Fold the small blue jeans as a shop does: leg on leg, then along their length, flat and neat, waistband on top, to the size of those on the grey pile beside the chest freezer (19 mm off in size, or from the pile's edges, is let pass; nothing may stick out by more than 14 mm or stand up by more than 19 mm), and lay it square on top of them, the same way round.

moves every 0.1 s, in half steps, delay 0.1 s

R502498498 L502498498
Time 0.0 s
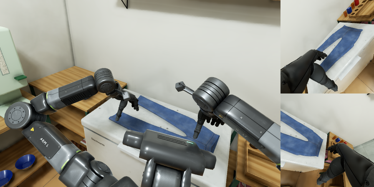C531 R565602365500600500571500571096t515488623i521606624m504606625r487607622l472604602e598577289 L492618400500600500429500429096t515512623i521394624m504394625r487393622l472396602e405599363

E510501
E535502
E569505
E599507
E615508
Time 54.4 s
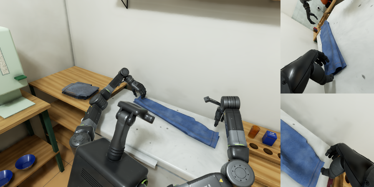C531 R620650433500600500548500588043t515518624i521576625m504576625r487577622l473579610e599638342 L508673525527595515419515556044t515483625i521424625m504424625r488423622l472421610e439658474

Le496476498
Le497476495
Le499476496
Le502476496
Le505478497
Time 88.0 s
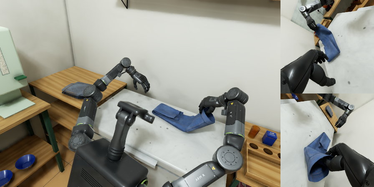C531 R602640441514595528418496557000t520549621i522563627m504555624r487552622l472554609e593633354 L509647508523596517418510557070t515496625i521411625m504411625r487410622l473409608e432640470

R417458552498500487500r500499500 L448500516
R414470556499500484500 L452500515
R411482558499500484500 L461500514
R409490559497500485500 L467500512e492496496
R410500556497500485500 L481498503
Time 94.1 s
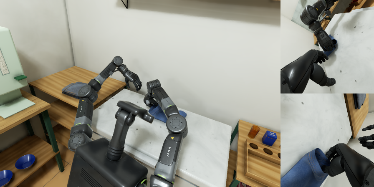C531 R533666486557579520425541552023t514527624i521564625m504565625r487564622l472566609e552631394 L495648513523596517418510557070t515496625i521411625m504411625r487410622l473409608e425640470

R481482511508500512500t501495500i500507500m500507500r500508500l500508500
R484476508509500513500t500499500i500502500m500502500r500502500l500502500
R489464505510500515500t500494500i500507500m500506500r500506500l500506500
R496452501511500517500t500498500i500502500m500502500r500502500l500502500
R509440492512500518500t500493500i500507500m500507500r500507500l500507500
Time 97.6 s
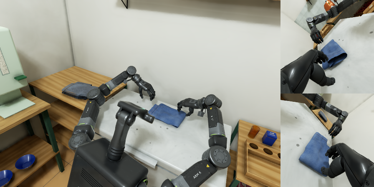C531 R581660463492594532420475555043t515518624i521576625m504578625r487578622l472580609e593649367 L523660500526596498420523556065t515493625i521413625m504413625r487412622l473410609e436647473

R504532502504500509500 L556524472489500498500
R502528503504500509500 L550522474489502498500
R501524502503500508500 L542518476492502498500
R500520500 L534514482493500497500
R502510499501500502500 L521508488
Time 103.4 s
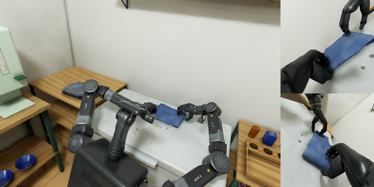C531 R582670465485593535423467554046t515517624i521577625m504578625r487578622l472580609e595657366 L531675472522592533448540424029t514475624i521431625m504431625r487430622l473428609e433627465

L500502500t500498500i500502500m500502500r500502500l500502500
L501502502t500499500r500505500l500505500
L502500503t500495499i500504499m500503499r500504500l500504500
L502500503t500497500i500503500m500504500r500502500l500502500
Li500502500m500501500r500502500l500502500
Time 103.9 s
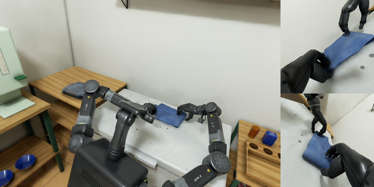C531 R582670465485593535422467554046t515517624i521577625m504578625r487578622l472580609e595657366 L531676472523591533448540425021t515471624i521435625m504434625r487437622l472435609e434628465

L501500502t501494498i500504499m500502499r500502500l500503500
L501500502t501488497i500507498m500504499r500503500
L502500503l500502500
L502500503r500502500
L501500502r500502500l500502500
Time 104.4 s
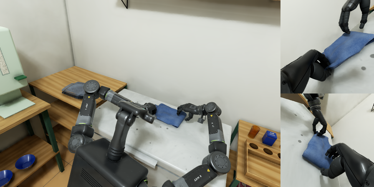C531 R582670465485593535423467554046t515517624i521577625m504578625r487578622l472580609e595657366 L532677473523592533448540425009t516463622i521440624m504437625r487440622l472438609e434628465

L499500503t500494498i500504499m500502499
Lm500503499r500502500l500502500
hold
L499498498i499505499
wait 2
Lt501494499l500501500
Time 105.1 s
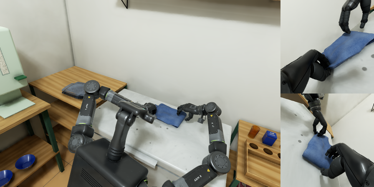C531 R582669465485593535423467554046t515517624i521577625m504578625r487578622l472580609e595657366 L532677474523592533448540425007t515462622i521440625m504440624r487443622l472441609e434629466

hold
Lr500501500
Lt502494498i500506498m500502500l500501500
Lt502493498
L499496498502500499500r500501500
L499492498505502497500m500502500
L499486496509504492500i500507499
L500482493509504492500r500501500l500501500
L500480490508504494500t502493498m500502499e499492496
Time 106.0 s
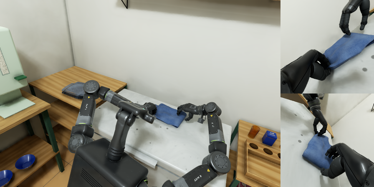C531 R582670465485593535423467554046t515517624i521577625m504578625r487578622l472580609e595657366 L532676474526589536448545427005t514461623i521440625m504441625r487444622l472442609e434629466

L502484489507502496500t502493498i499507498m500502499r500502500l500502500
L504488485507502496500i499506498m500503499
L503494483508504494500t501493498
L504496481508504494500
L504500481507502496500t502493498r500501500
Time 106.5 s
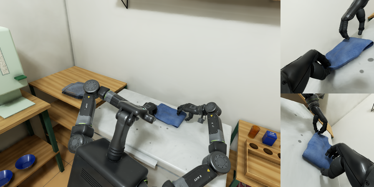C531 R582670465485593535423467554046t515517624i521577625m504578625r487578622l472580609e595657366 L534673471531586541449552432002t514459622i521443625m504442625r487446622l472444609e434628465

L507502481505502497500i500506498l501501500
L506506484m501503499
L504506488l500501500
Li499507498
hold
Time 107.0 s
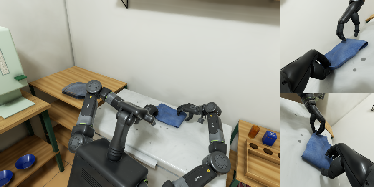C531 R582670465485593535423467554046t515517624i521577625m504578625r487578622l472580609e595657366 L535674468533584543449554434002t515459623i521443625m504442625r487447622l472446609e437628465

hold
Lt501492498m500504499r500501499
hold
Lr500501500
Lt502491497i500508498r500501500l500501500
Lm500504499
Li500508497r500501500
Lm500505498r500501500l500501500
Lt501490496i499508497
Lr500501500
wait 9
L501492497502500496500t502484494i500511496m500506498
L501486497504502495500t503482493i499512496
L501480494508502494500i499512495m501507497
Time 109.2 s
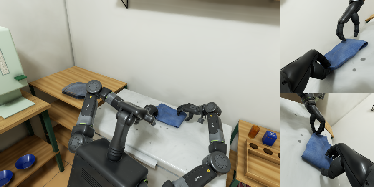C531 R582670465485593535423467554046t515517624i521577625m504578625r487578622l472580609e595657366 L535674467534583544449555434001t515460623i521444626m504443625r487449622l472447609e437628465

L502476496508502494500t502481492l501501500
L502476496509504492500r500501500e501494494
L502474496509504492500
L501474494509504492500
L502476496510504493500
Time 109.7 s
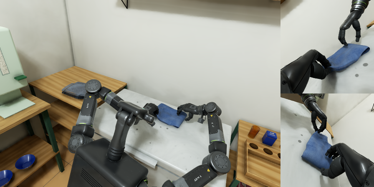C531 R582669465485593535423467554046t515517624i521577625m504578625r487578622l472580609e595657366 L536669467539578548451562439001t515459623i521444626m504443626r487450622l473448609e436626464

L502480496508502494500
L501482497507502496500
hold
hold
hold
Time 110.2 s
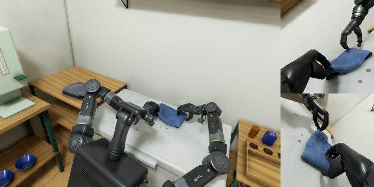C531 R582670465485593535423467554046t515517624i521577625m504578625r487578622l472580609e595657366 L537664466544574552452568444000t515459623i521444626m504443626r487450622l473448609e436626464

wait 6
R500502500498498501500
R501506502495498503500
R501510504492496503500
R503510505489496502500
R503510505489496502500 L499496498
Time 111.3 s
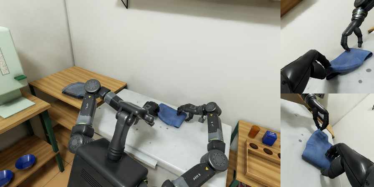C531 R582671465483594531422468554046t515517624i521577625m504578625r487578622l472580609e593657369 L537664467544574552452568444000t515459623i521444626m504443626r487450622l473448609e436626464

R502510503489498502500
R501510502489498502500
R503508501492498503500
R500504500
hold
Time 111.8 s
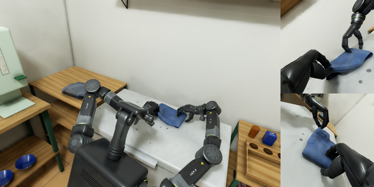C531 R583674466480595523422470554046t515517624i521577625m504578625r487578622l472580609e589656375 L537664467544574552452568444000t515459623i521444626m504443626r487450622l473448609e436626464

hold
hold
R499500498498500497500
R499502498496500493500
R498500497494500492500 L499498498
R498500494496500493500
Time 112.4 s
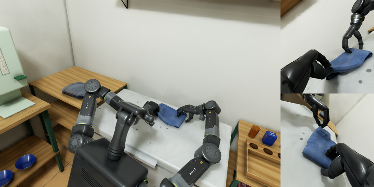C531 R583675466482596521421473555046t515517624i521577625m504578625r487578622l472580609e588655376 L537664467544574552452568444000t515459623i521444626m504443626r487450622l473448609e436626464

R500500493
R503500493499500498500
R506498494
R507498493
R506498491
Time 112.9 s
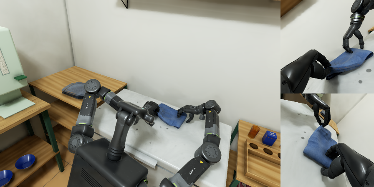C531 R584675465484597519420476555046t515517624i521578625m504578625r487578622l472580609e588655376 L537664467544574552452568444000t515459623i521444626m504443626r487450622l473448609e436626464

R506498491
R506498491i500499500
R504498492
hold
hold
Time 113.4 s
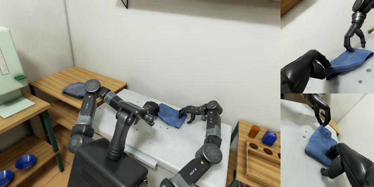C531 R586675464484597519420476555046t515516624i521577625m504578625r487578622l472580609e589655375 L537664467544574552452568444000t515459623i521444626m504443626r487450622l473448609e436626464

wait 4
R501498497 L497500495498500501500
L494504492495498503500
R499500496 L492508491493498504500
R500498493 L490510492492498506500
L489514495493498507500
R501498494 L491516497493498507500
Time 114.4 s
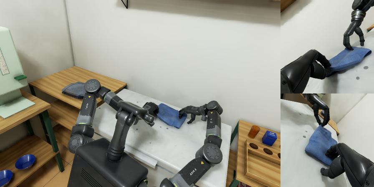C531 R586675464484597519420476555046t515516624i521577625m504578625r487578622l472580609e589655375 L536666465541577549451564441001t515459623i521444626m504443626r487450622l473448609e436626464

R501498494 L493516500493498507500e498500501
L494516502492498506500e502500499
R498498494 L497514502492498506500
R498498494 L497514502492498506500
L499514503493498507500
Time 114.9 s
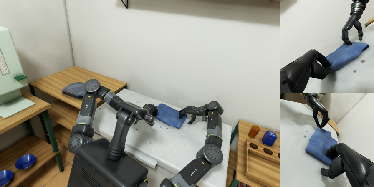C531 R587675463484597519420476555046t515516624i521577625m504578625r487578622l472580609e589655374 L534671465536582545449557436001t515459623i521444625m504443626r487450622l473448609e436626464

L499510503494498506500
L500506500
L497500499498500501500
hold
hold
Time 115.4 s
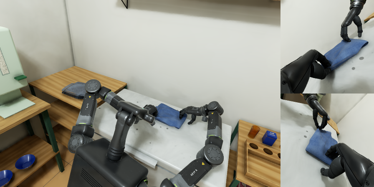C531 R587676463484597519420476555046t515516624i521578625m504578625r487578622l472580609e590655374 L534674466532585541447552433000t515459623i521444625m504443626r487450622l473448609e436627464

hold
L498498497t502483493i499511496m500506497r500499500l500499500
Lt501492497i500505498m500503498r500496500l499496500
L497496495t500504500i500497499m500497499r500492500l500493500
L496492493t500505501i500497500m500498500r500492500
L494488492t500512501i500492500m500492500r500489500l500492500
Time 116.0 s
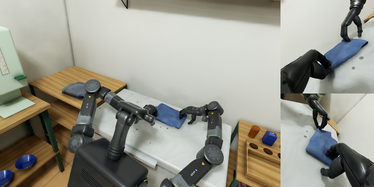C531 R587675463484597519420476555046t515516624i521578625m504578625r487578622l472580609e590655374 L534674466532585541447552433002t515460623i521443625m504442625r487446622l472444609e436627464

R498496497 L494486492t500507501i500496500m500497500r500495500l500494500
R498492497i500498500 L496482493t500508500i500493500m500493500r500492500l500492500
R498486497 L496480493t500502500i500498500m500498500r500498500l500495500
R498480497 L497480499497494502500t500506500i500493500m500493500r500493500l500492500
R498478497i500501500 L501486504493488504500t500510500i500490500m500490500r500490500l500489500
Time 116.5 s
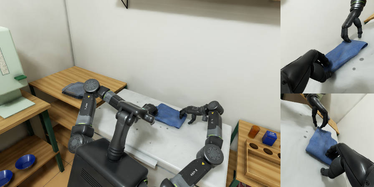C531 R587674463484597519420476555045t515516624i521576625m504578625r487578622l472580609e589654374 L533670464532585541447552433021t515471624i521435625m504435625r487434622l473433609e435625464

R497484495501500502500i500501500 L503486508492482506500
R495492496502500503500 L503486508490480507500e525482488
R494494494503500505500 L504484509488478508500e529480485
R493494493504500507500 L505482511487478506500
R492492491504500507500 L505482514487476506500
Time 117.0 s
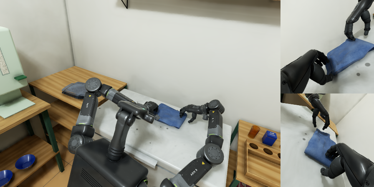C531 R586672462482596520421474555046t515516624i521577625m504578625r487578622l472580609e589654374 L533668466522590538455544422041t515481624i521425625m504425625r487425622l473423609e439621461

R489494491504498509500 L505482514486474507500
R490492492504498509500 L504482517483472507500
R492492491504500509500 L504482517483470507500
R492492491504500507500 L503482519482468505500
R490492492504500507500 L503482519482468505500
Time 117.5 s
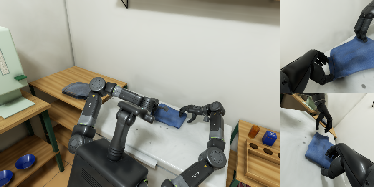C531 R584670461475594523422466554046t515516624i521577625m504578625r487578622l472580609e592656371 L534664470509595529472531409041t515481624i521425625m504425625r487424622l473423609e447619458

R491494494504500507500 L503484519481468503500e537496487
R492494496503500505500 L503484519479466502500
R495496496 L503484519478464500500
L502488521478466500500
L503490522477466498500
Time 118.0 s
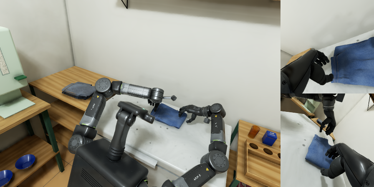C531 R583669460471592526424461552046t515516624i521577625m504578625r487578622l472580609e594658368 L535660474500599513500513401041t515481624i521425625m504425625r487424622l473423609e456618455

L501490523479464497500
L500492522479464495500
L500496522479464495500
L500498522480466492500
L499500520480466492500
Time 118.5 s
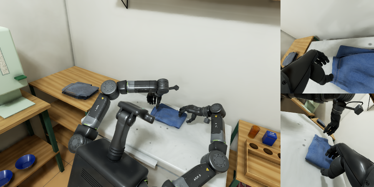C531 R583669460471592526424461552046t515516624i521577625m504578625r487578622l472580609e594658368 L536659479502600494529494405041t515481624i521425625m504425625r487424622l473423609e463621454

L498500518482466491500
L498502518482468491500e525514498
L500502517483470490500
L500502517485470488500
L497504517488470489500
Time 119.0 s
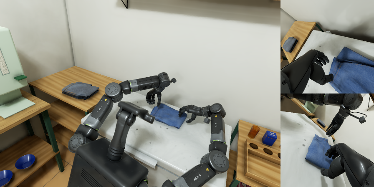C531 R583669460471592526424461552046t515516624i521577625m504578625r487578622l472580609e594658368 L537659484513597480553476419041t515481624i521425625m504425625r487424622l473423609e468625454

L497506514488472489500
L497506514488474489500
L496506512488476489500
L496504512490478490500
L497504509493480490500
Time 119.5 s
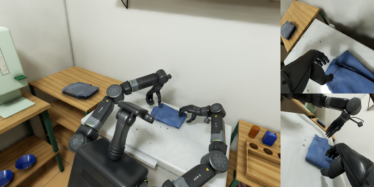C531 R583669460471592526424461552046t515516624i521577625m504578625r487578622l472580609e594658368 L537661488528593474568462437041t515481624i521425625m504425625r487424622l473423609e470628456

L498504508493482490500
L497502507494484492500
L498500504497490495500
L497498499
hold
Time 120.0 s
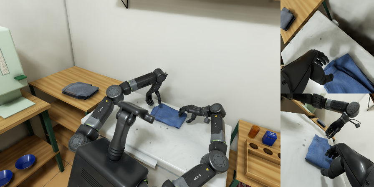C531 R583669460471592526424461552046t515516624i521577625m504578625r487578622l472580609e594658368 L538662490538589474573454449041t515481624i521425625m504425625r487424622l473423609e469630457

hold
hold
hold
R496498498
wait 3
R498500504 L498506497503500501500t500506500i500494500m500495500r500494500l500494500
R500502510501500497500 L498512497507500503500m500494500
R501506516499500496500 L497520495508500504500l500495500
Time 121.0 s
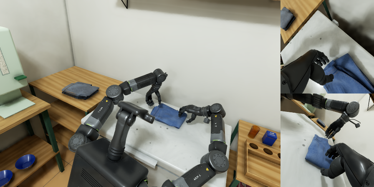C531 R583669460471592526424461552046t515516624i521577625m504578625r487578622l472580609e594658368 L538663490537589475573455449047t515484624i521422625m504422625r487421622l472419609e469630458

R502506518500502493500 L497522495508500504500
R503506515500502493500 L498520497509500503500e498500501
R501506512 L499518496508500504500
R500510507501500497500 L499520496
R499514503 L498528497
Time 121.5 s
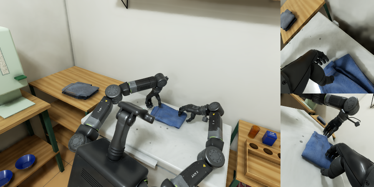C531 R584671464475593526423465553046t515516624i521577625m504578625r487578622l472580609e591657373 L538668489534592481575461446053t514487624i521419625m504419625r487419622l472416609e467630459

R497516499 L497528499
R496514498 L497524499
R498508497 L499514498
R498504497t500502500i500498500m500498500r500497500l500498500 L498508497t501498500i500502500m500502500r500502500l500502500
R496502498t500506500i500497500r500493500l500494500 L498502497501500497500t501494500m500501500r500506500l500506500
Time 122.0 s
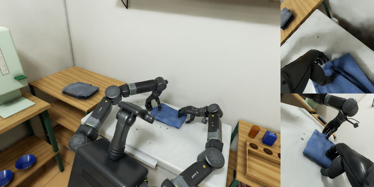C531 R584675465476593526423465553046t515516624i521577625m504578625r487578622l472580609e591659373 L538674489534592481575462446053t514487624i521419625m504419625r487419622l472416609e466633460

R494502499t500502500i500498500m500498500r500498500l500499500 L499502496t500497500i500502500m500502500r500502500l500501500
R496500501501500502500t500503500i500498500r500495500l500495500 L502500496498498497500t500498500m500501500r500504500l500505500
R496498501502500503500t500508498i500495499m500497499r500495500l500495500 L504500495497500495500t500493500i500504500m500503500r500503500
R493498500503500505500t500502500i500497500m500496500r500498500l500498500 L504500495496500493500t500497500i500505500m500505500
R493498500503500505500t500504500i500497500m500498500r500498500l500498500 L502500496497500495500t500496500i500505500m500505500r500504500l500504500
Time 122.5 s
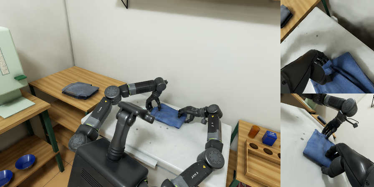C531 R584676465474593527423464553034t515524624i521572625m504574625r487570622l472572609e591660373 L539675489537591480574459447043t515480624i521423625m504422625r487425622l472423609e466634461

R494498499504500507500t501510498i500494499m500497499r500498500l500498500 L502500496496500493500i500504500m500505500l500503500
R494498499506500508500t502519495i500490498m500495499r500496500l500496500 L501500494494500492500t500497500i500502500m500501500r500504500l500504500
R494500499506500508500t501517495i500490498m500494499l500496500 L501500494493500490500t501489498i500505499m500502499r500504500l500503500
R494498502504500507500t501512497r500497500 L502500496493500490500t501481496i500509498m500505499l500503500
R496498501503500505500i500494499m500496500r500496500l500497500 L502500496492500488500t501482495i500510498r500503500l500503500
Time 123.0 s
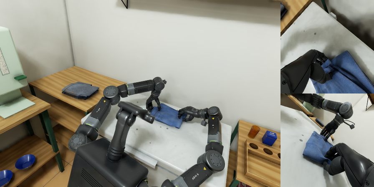C531 R582676466469590531426457551012t516539621i521564624m504568624r487567622l472568609e592662372 L540675488542587476571451449029t516473623i521430625m504427625r487430622l472428609e463635463

R494496502502500503500t501507498i500493498m500496499l501497500 L501498497492500488500t501486496i500508498m500505499r500503500l500503500
R493498500502500503500t501507497i499493498m500496499r500496500l501496500 L499500498490500485500t501490497i500507499m500505499r500504500l500504500
R493496500503500505500t501508497i499493498m500496499 L501500497487500485500
R494498499504500507500 L499500496489500488500t501491497i499507499m500504499r500503500l500503500
R496498501504500507500i500493499r500498499l500499500 L502498496494500492500t501490497m500504500r500503500l500503500
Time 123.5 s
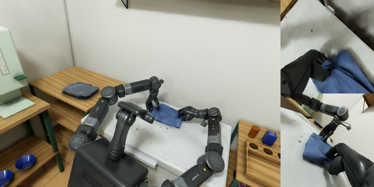C531 R581675467465588533427453550008t516540621i520562624m504564624r487562622l473564609e592664372 L541675487552580469565440454013t516463622i521436624m504433624r487435622l472433609e459637465

R496498501503500505500t501508498m500497500 L501498494i500507499
R496496501504500502500l500499500 L502496496499500498500t501490497m500504500r500503500
R494496499504500502500t501510497i500492498m500496499r500498500l500498500 Lt501489496i500508498m500504499r500503500l501502500
R496496498502502503500m500495499r500497500l500498500 Lt501488496m500504499
Rt501510496i500491497l500498500 Li499508498m500504499r500502499l500502500
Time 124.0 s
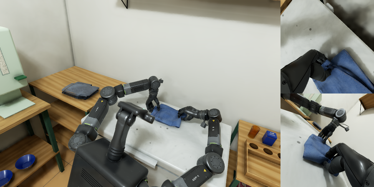C531 R581675467462585536429448548007t516540621i521561625m504563625r487560622l473562609e593665371 L541675487554578467563437455011t516463622i521438624m504436624r487438622l472437609e458638466

Rt501511496
Ri499491497l500499500 Li500509498m500504499r500502500l500501500
Rm500496498 Lt501487496l500501500
Rr500499500l500499500 L499498496m500504499r501502500l500501500
Li500509497m500504499r501503499l500502500
Rm501496499 Lt501486495m500505499
Lt501487495
Rr500499500
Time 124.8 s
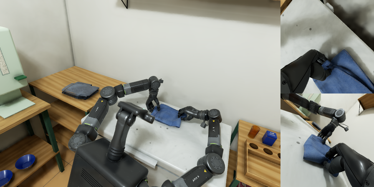C531 R581675467462585536430448549006t516541622i521561625m504562625r487558622l473559609e593666371 L541675486554578467563437455009t516463623i521438625m504438625r488441622l472440609e458638466

Ri500490497 Lt501486495i499510497
hold
R497494499501500502500t501512496m500495498 L499496498499500498500r500502500
R499490498502500503500r501498500l500499500 L499492498498500497500t501485494m501505498l500501500
R498486497503500505500 L497488499497500495500
R498484497505500504500 L497484499497500495500
R498482497505500504500 L497480499496500493500m500504499
R499480496504500507500t501512495 L497480499496500493500
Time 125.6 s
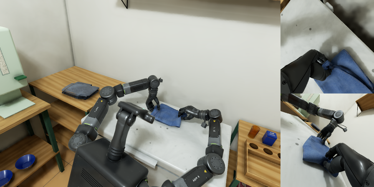C531 R581673467460583538431445548005t516541622i521561625m504561625r488557622l472558609e593666370 L541673487556576466562435456009t516463623i521439625m504439624r488442622l472441609e458638466

R499478496504500507500 L496480501496500493500
R501480497504500507500 L496480498496500493500
R501480497504500507500 L496480498494500492500
R498480497504500507500 L497482499496500493500i500511497e499496498
R498484497503500505500 L496484501497500495500
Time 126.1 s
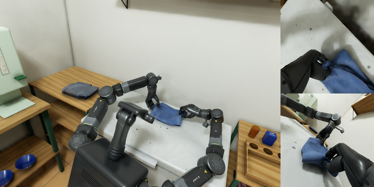C531 R581668467455580541434440546005t516541622i521561625m504562625r488557622l472558609e593666370 L541668486560571463558430459009t516463623i521439625m504439625r488442622l472441609e456638467

R499486496502500503500 L497484499497500495500r500502500
Lt501484494m500504498l500501500
hold
hold
Lm500504499
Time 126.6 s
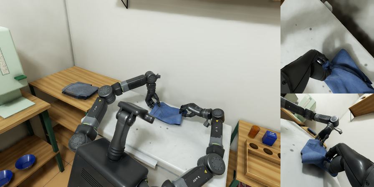C531 R581666467453578542436437544005t516541622i521561625m504562625r488557622l473558609e593665370 L541666487562568461555427460008t516463623i522439625m504439625r488443622l472442609e455637466

hold
R499494498 L496494498
R499488498 L496488498
R498480497499500498500 L496482498
R496476493 L497478495
R493476490498500497500 L492476491
R489478483498500497500m500495498 L488476486
